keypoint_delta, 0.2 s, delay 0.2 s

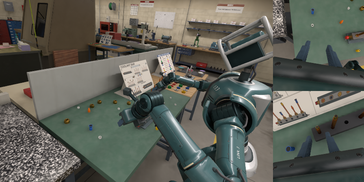R 216 505 1173, -48 76 44, 68 0 74, 38. L -7 379 507, -37 79 49, 80 0 60, 45. Base. Camera 586, 4 42 91, 99 -10 0

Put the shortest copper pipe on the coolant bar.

R485518517 B500500500
